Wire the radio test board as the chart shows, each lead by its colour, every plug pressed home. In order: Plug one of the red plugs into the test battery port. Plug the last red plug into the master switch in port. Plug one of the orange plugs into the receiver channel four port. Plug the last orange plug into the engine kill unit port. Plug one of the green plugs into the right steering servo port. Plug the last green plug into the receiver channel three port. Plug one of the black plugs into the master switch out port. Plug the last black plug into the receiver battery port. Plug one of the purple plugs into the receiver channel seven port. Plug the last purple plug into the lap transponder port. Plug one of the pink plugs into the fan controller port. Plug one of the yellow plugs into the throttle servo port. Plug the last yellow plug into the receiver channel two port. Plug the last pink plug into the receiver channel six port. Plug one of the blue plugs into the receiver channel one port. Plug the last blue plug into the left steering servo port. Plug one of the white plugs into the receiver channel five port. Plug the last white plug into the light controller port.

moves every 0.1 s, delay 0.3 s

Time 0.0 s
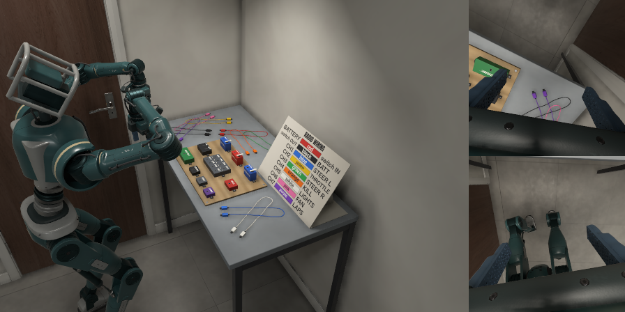C535 R406719578501600501567500425110e444677514 L389720655500600500433500575110e317681671

hold
B503500496
B511500487
B522500474
B534499460
B543498448
B551497439
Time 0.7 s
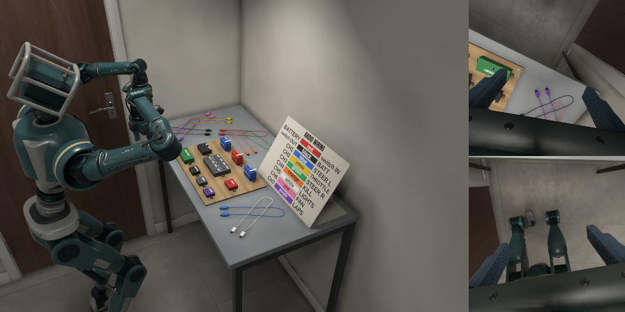C535 R410719578501600501564500423110e446677512 L395720655501600500436500577110e325681675

B556497432
B561496427
B563496424
B563496423
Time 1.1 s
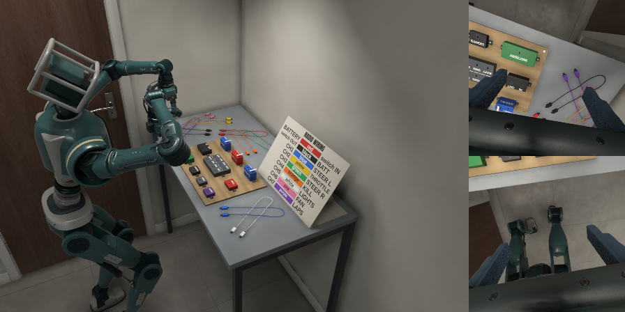C535 R431719575501600501549500413110e454677504 L430720654501600500451500587110e364681685

B560496427
B556496432
B550497440
B543498448
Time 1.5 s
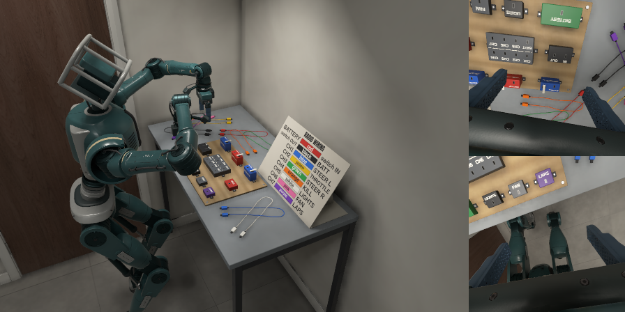C535 R459719564501600500526500403110e462677491 L478721641500600500474500597110e415681688

B533499459
B523500472
B512500486
hold
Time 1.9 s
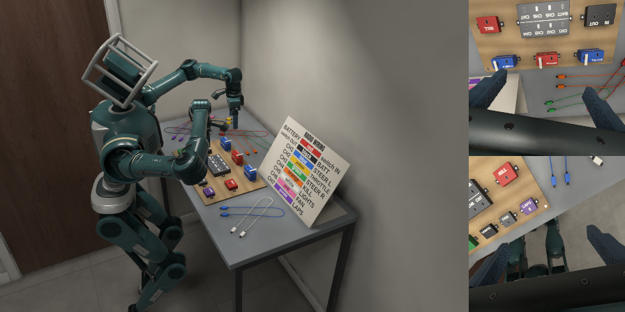C535 R472719555501600500513500401110e467677481 L501721629500600500487500599110e451681683

hold
hold
hold
hold
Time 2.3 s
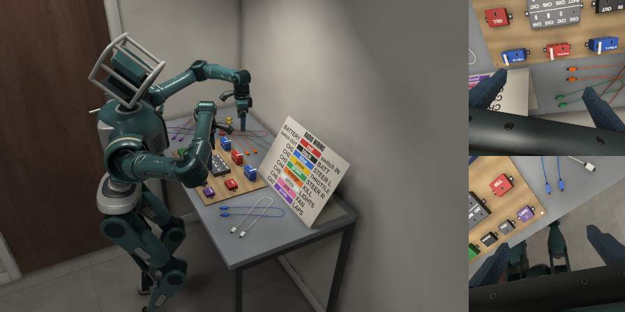C535 R474719554501600500511500401110e467677480 L505720626500600500489500599110e456681681

hold
R500500499 L499500501500499500460
R499501493500502500500 L499502505500496501460
R498503484500505500500 L497505511500492502460
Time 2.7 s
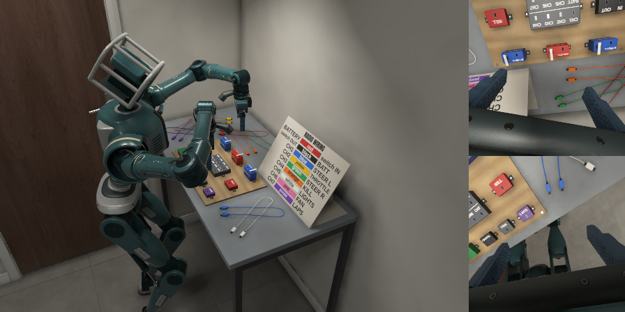C535 R474719554501600500511500401110e467677480 L505720626500600500489500599110e456681681

R495505469500511500500 L495509519500483503460
R493507456500517500500 L493512526501474504460
R492509448500520500500 L492513530502469505460
R492509444500522501500 L492513531503468506460
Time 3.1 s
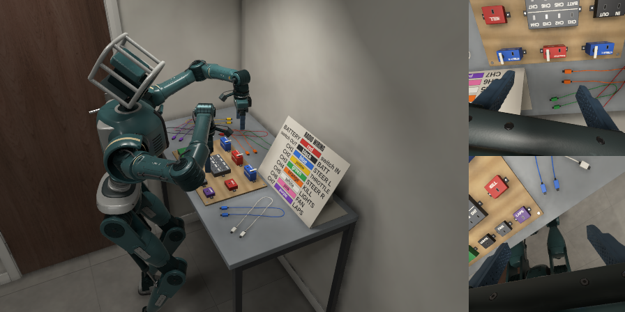C535 R473721544501600500499500400110e463679473 L503723633497600499471500596076e454682685

R492509442500522501500 L492514532503467506462
R492510442499522500500 L492514532504467506500
R492509447499520500500 L491514532505467506500e487503513
R494508453499518501500 L492514533505467506500e487502512
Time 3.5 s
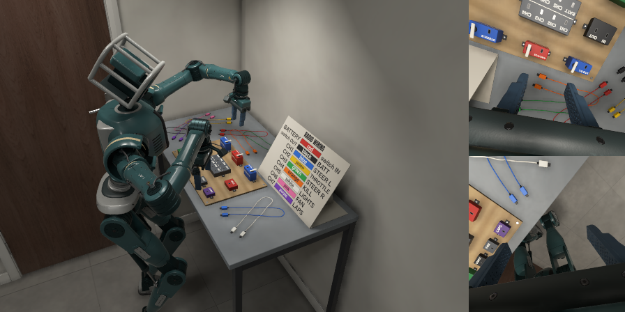C535 R470724523501600501471501404110e443689455 L500728644490599500434493575045e449685692

R496505466500513501500 L492514533506467506500
R498503479499508500500 L492514532507467506500
R499502487499506500500 L492515532508467506500
R499502488499505500500 L492514532508468506500
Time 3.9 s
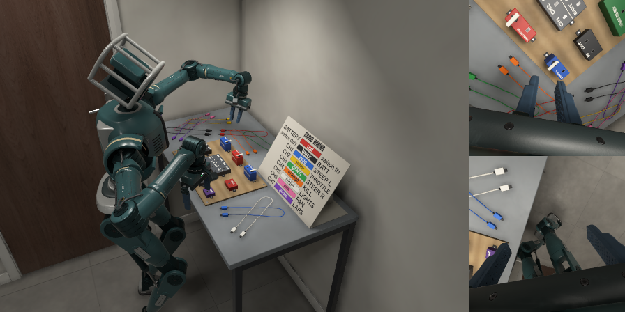C535 R467728503500600501447501415110e423698447 L496734658481598500408482534025e443687697

R498503478500508500500 L491514532509468506500
R496505469500511500500 L491514532510468506500
R495506465500513500500 L492514532511468506500
R495506468499513500500e474512500 L492514532512469506500
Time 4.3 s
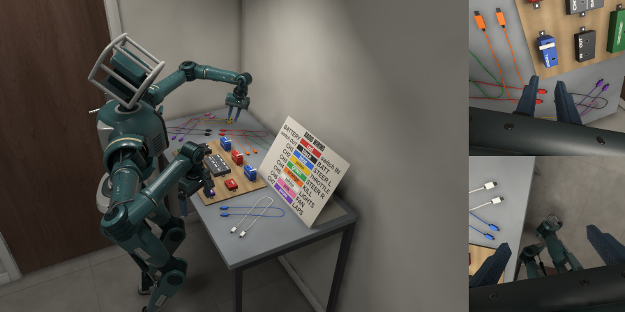C535 R467729496500600500439500421110e417700446 L493741672472596499405472485025e439690701

R497504476499509500500e482510500 L492515532512469506500
R499502486500504500500 L492514532513470505500
R499501494 L492514532514470506500
L492515532514470506500
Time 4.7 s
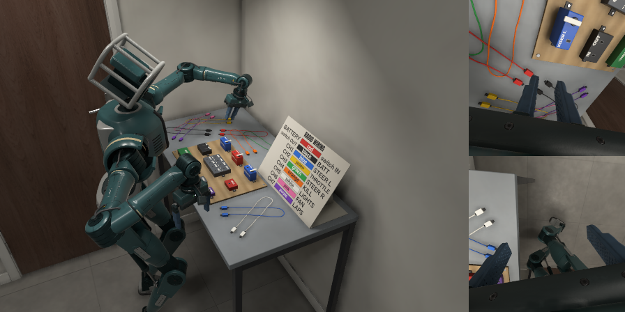C535 R465731482500600500426500433110e406705446 L488748687462593499430471434025e436692703

L492517531515470506500
L491518529516471506500e501504499
L491521525515473505500e504503498
L493522520514477504500e503507498
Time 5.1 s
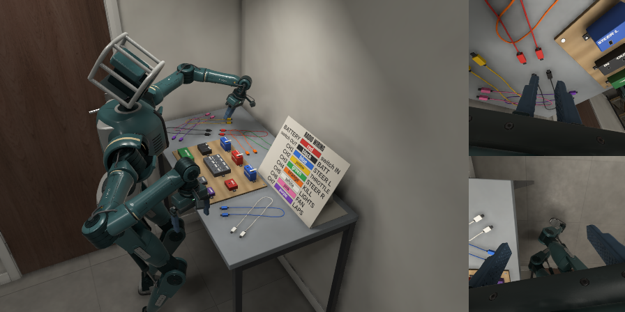C535 R465731481500600500426500433110e405705446 L485753699455589499464481409025e436695703

R501500500500501500500 L495519512510484503500
L497514505505491502500
L498507501
L499502500
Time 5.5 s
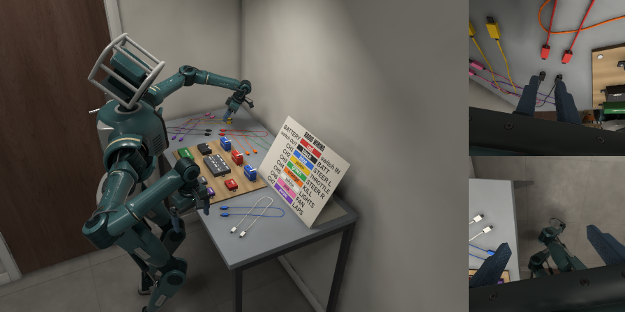C535 R465731481500600500425500434110e405705446 L482763708448586499500499400025e437697702

hold
hold
L500507501500501498500
L499516501501502496500
L498523501500503495500
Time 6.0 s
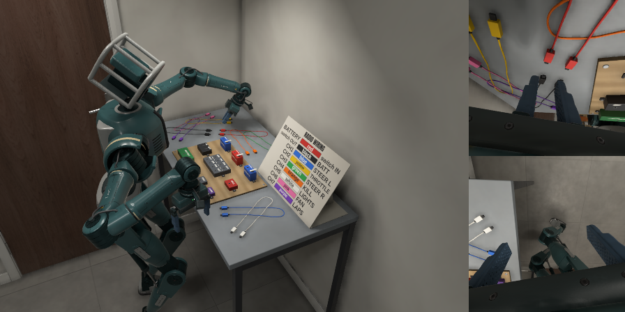C535 R465731481500600500425500434110e405705446 L481764708448585499501500400025e437698702

L499526501500504495500
L500523501
L500516501500501499500
L500510500
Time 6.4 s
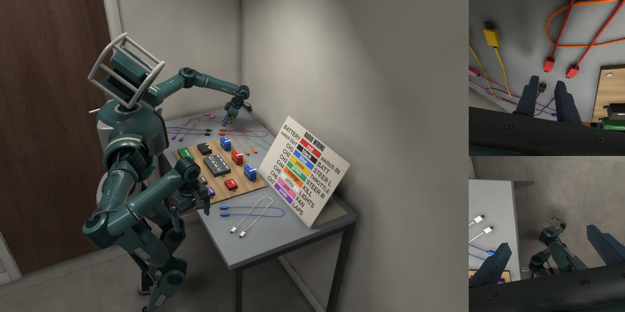C535 R465731481500600500425500434110e405705446 L481771708453588501498500400025e435701704

L500505500
L500502500
hold
L500500499500500500476
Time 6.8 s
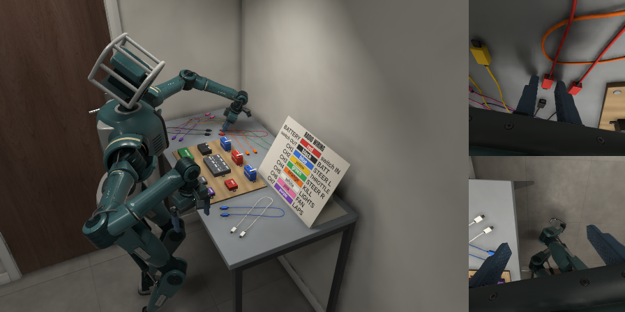C535 R465731481500600500425500434110e405705446 L481778709454589502496500400025e436703703

hold
L500500500
hold
hold
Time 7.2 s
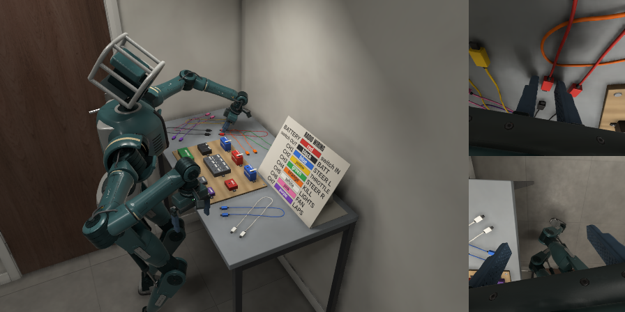C535 R465731481500600500425500434110e405705446 L481778709454589502496500400014e436703703

hold
L501493500500500499500
L504484499500500497500
L509469497500500492500
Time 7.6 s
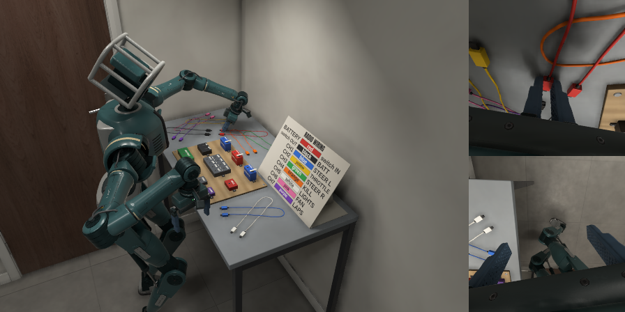C535 R465731481500600500425500434110e405705446 L481778709454589502496500400013e436703703

L515457494499500486500
L521450491498500480500
L524449490498500475500
L527448488498500472500e472484510
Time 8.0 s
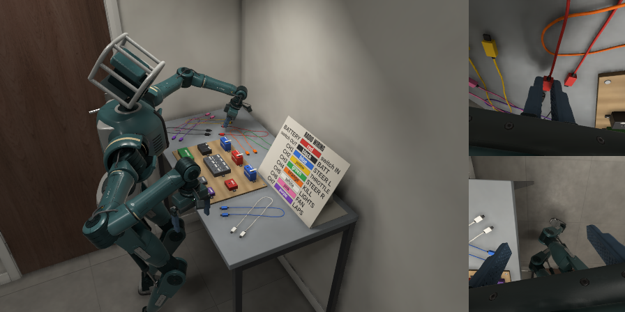C535 R465731481500600500425500434110e405705446 L486763707469595502496500400013e430698706

L528448487498500471500e476488508
L529449486498500472500
R500500500 L529449487498500472500
L527448487498500471500
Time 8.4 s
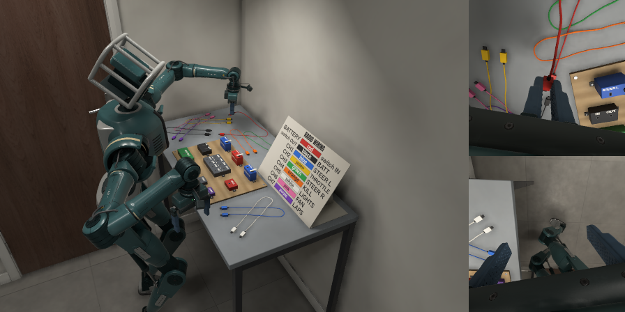C535 R465731481500600500425500434110e405705446 L496744702504600500496500400013e419692711

L526446488498500471500
L523446490498500471500
L521444491498500471500
L516443493498500472500
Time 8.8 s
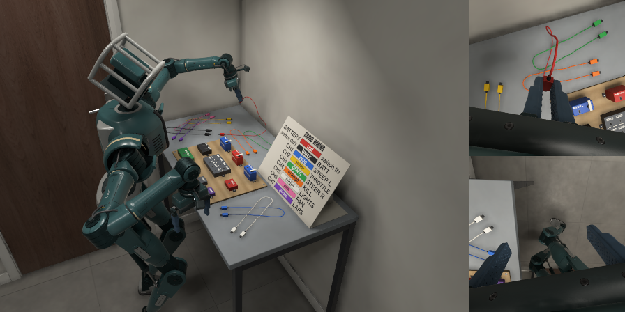C535 R465731481500600500425500434110e405705446 L509718697550587498496500400013e412691712

L513441494498500472500
L510441496498500475500
L507442499499500480500e495495500
L503440503499500486500e502488498
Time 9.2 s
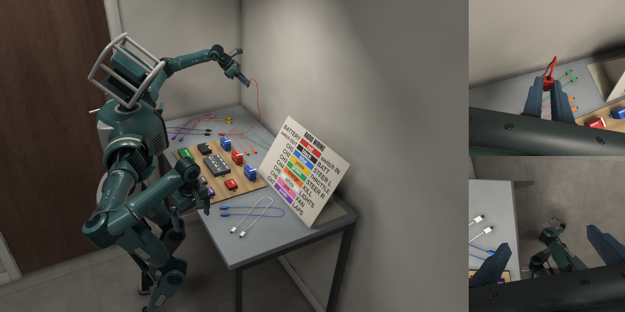C535 R465731481500600500425500434110e405705446 L515693694580559496496499400013e406692714

L500440507500500493500
L497444516
L494449526
L488460538
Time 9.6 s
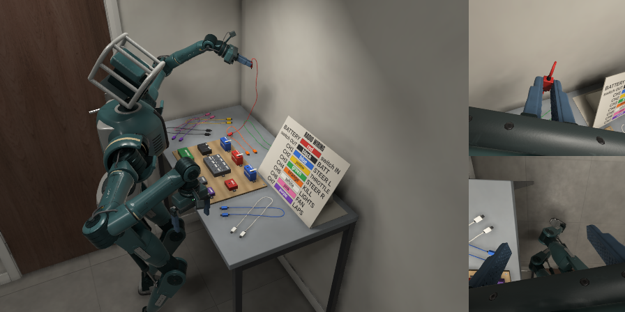C535 R465731481500600500425500434110e405705446 L516671695589545496496499400013e407688713

L485472546
L484484546
L486492540
L490497528
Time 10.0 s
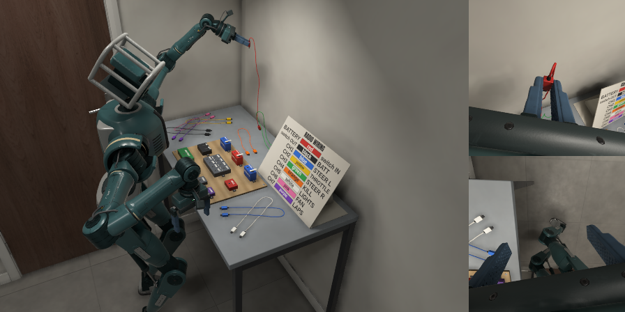C535 R465731481500600500425500434110e405705446 L511653710589545496496500400013e410682711

L495499516
L498500507
hold
hold
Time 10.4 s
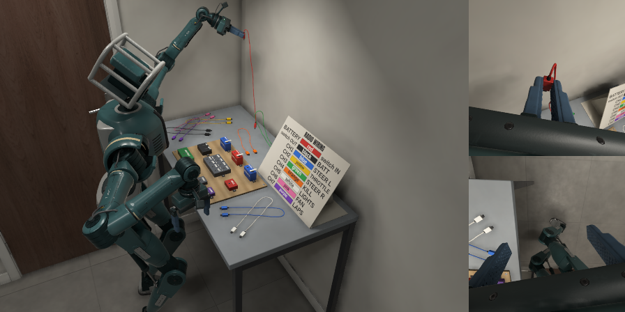C535 R465731481500600500425500434110e405705446 L506651723589545496496500400013e409682711

hold
hold
hold
hold
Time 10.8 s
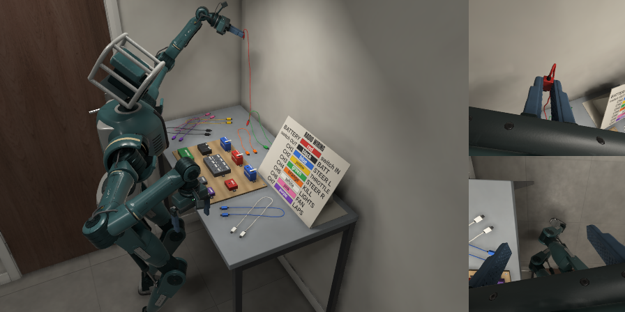C535 R465731481500600500425500434110e405705446 L506651723589545496496500400013e409682711

hold
hold
hold
hold
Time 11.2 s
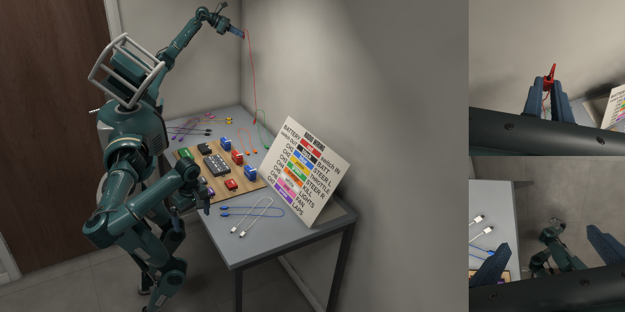C535 R465731481500600500425500434110e405705446 L506651723589545496496500400013e409682711

hold
hold
hold
hold
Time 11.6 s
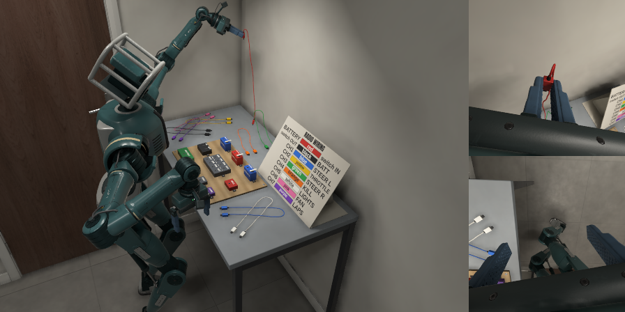C535 R465731481500600500425500434110e405705446 L506651723589545496496500400013e409682711

hold
hold
hold
hold
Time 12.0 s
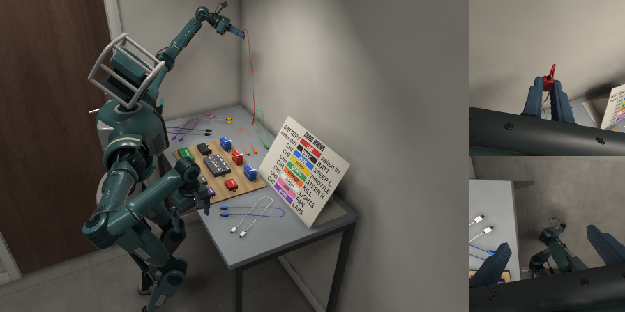C535 R465731481500600500425500434110e405705446 L506651723589545496496500400013e409682711

L502492501500500499500
L504483502500500498500e505488496
L506470503500500497500
L508459504500500495500
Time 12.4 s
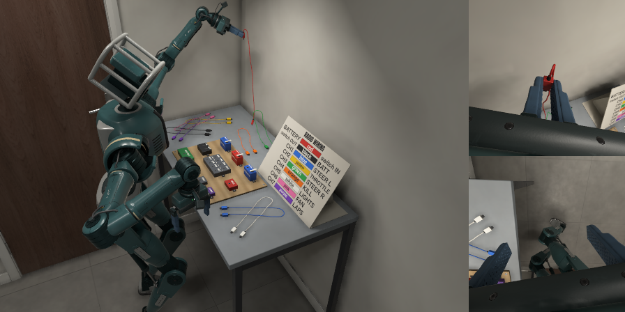C535 R465731481500600500425500434110e405705446 L507650723589545496496500400013e410682711

L510455504500500495500
L510456504500499495500
L507466503500499496500
L504477502500499497500
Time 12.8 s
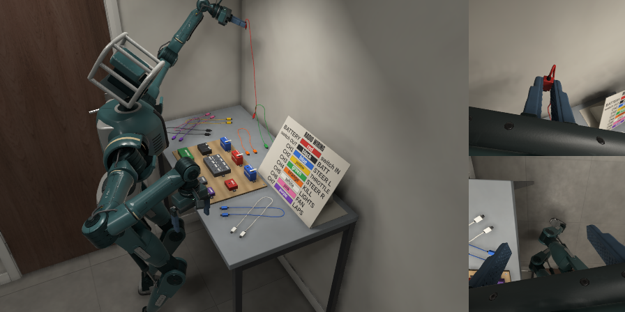C535 R465731481500600500425500434110e405705446 L511632725592539495495500400013e417671705

L502488502
hold
hold
hold
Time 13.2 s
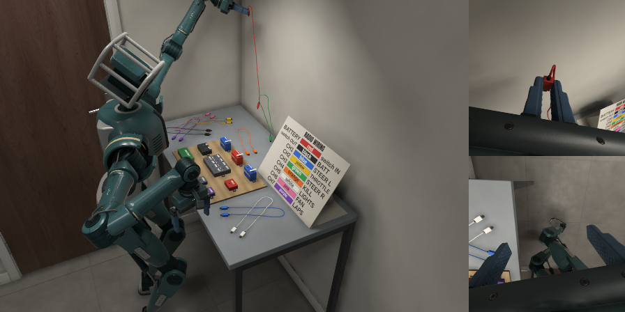C535 R465731481500600500425500434110e405705446 L512624726593536496496500400013e423662699

L500500500
hold
hold
hold
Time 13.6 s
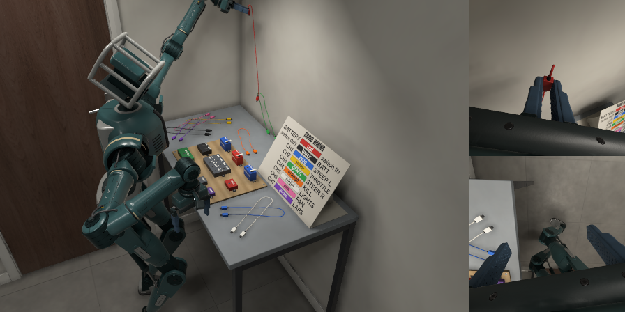C535 R465731481500600500425500434110e405705446 L512624726593536496496500400013e422662699

hold
hold
hold
hold
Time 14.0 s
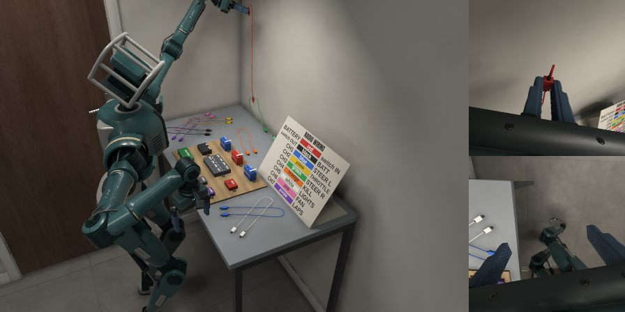C535 R465731481500600500425500434110e405705446 L512624726593536496496500400013e423662699

hold
hold
hold
hold
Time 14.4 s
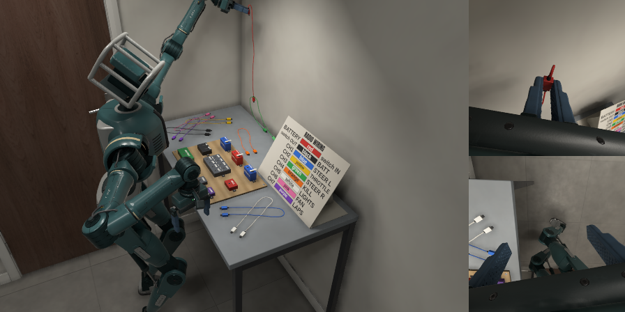C535 R465731481500600500425500434110e405705446 L512624726593536496496500400013e423662699

hold
hold
hold
hold
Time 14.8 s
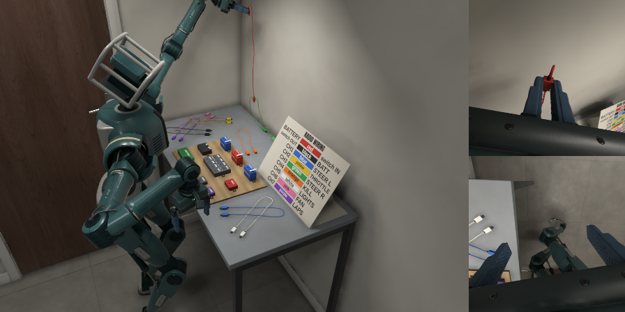C535 R465731481500600500425500434110e405705446 L512624726593536496496500400013e423662699

hold
hold
hold
hold
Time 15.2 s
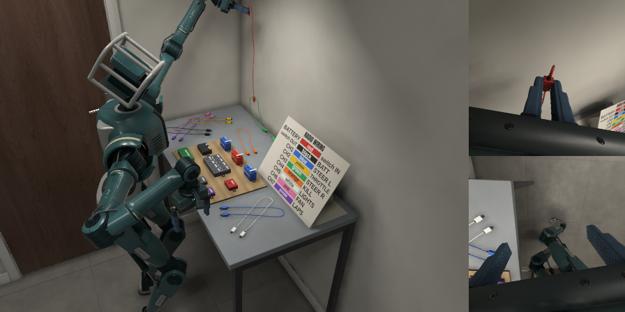C535 R465731481500600500425500434110e405705446 L512624726593536496496500400013e423662699

hold
hold
hold
hold
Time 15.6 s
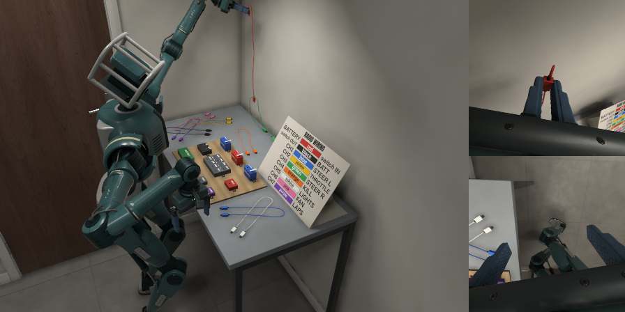C535 R465731481500600500425500434110e405705446 L512624726593536496496500400013e423662699

hold
hold
hold
hold
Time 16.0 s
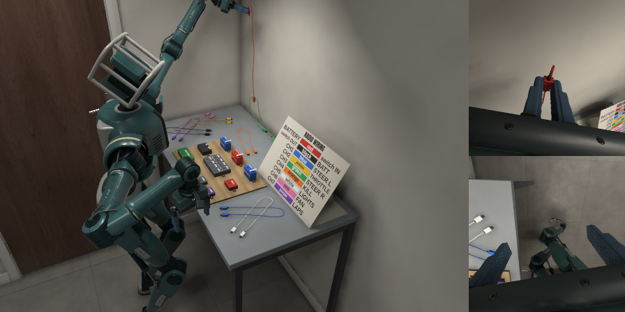C535 R465731481500600500425500434110e405705446 L512624726593536496496500400013e423662699

hold
hold
hold
hold
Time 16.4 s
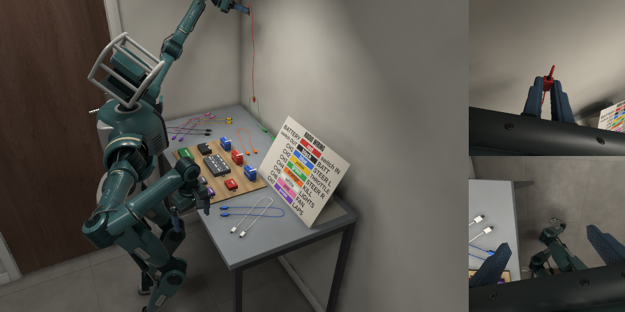C535 R465731481500600500425500434110e405705446 L512624726593536496496500400013e423662699

hold
hold
hold
hold
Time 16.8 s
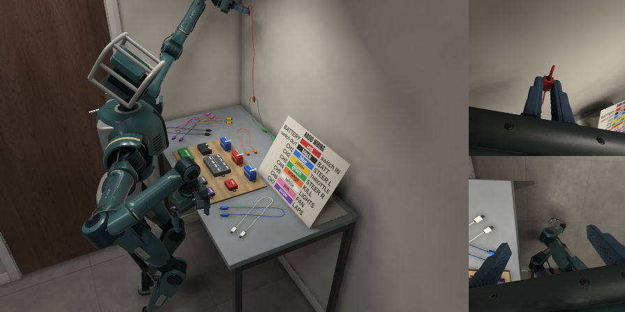C535 R465731481500600500425500434110e405705446 L512624726593536496496500400013e423662699

hold
hold
hold
hold
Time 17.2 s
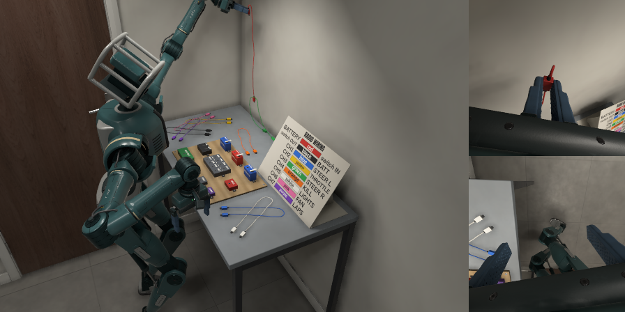C535 R465731481500600500425500434110e405705446 L512624726593536496496500400013e423662699

hold
hold
hold
hold
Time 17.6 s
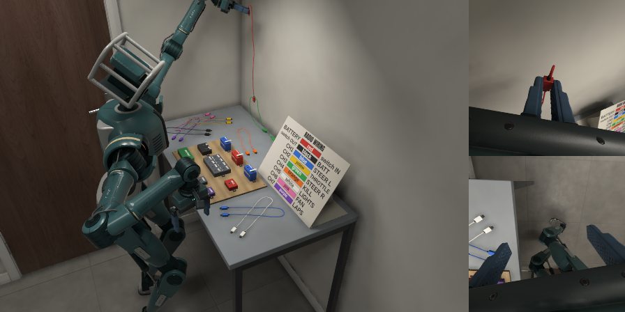C535 R465731481500600500425500434110e405705446 L512624726593536496496500400013e423662699

hold
hold
hold
hold
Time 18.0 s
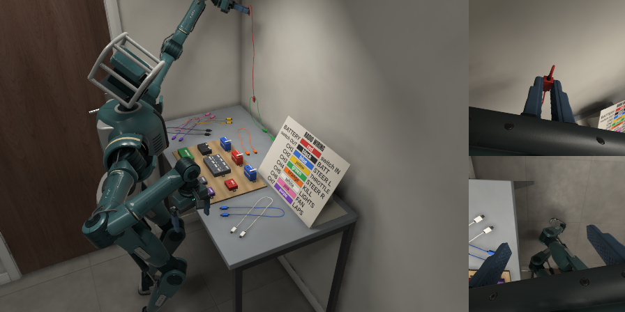C535 R465731481500600500425500434110e405705446 L512624726593536496496500400013e423662699

hold
hold
hold
hold
